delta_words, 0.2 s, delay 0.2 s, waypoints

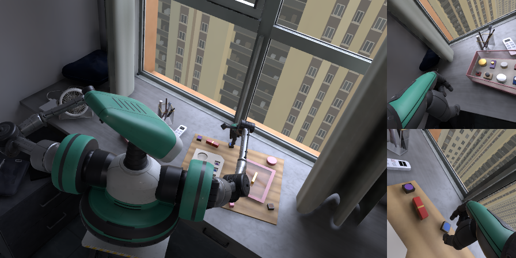R 353 1182 1242, -1 100 -1, -4 1 100, 23, tips 15 21 125, 15 73 125, 6 43 74, -10 40 66, -21 39 59. L -285 1016 1147, 1 100 0, -1 0 -100, 23, tips 15 -21 124, 15 -73 126, 7 -44 74, -10 -40 66, -22 -39 60. Base. Camera 2046, 8 67 74, 99 -13 0

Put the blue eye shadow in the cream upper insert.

R right 8 down 10 away 8 tipright 1 open 1t500500500i500500500m500500500r499500500l500500500 L up 1 tipaway 0 open 1t500500500i500500500m500500500r500500499l501500500 B500500500
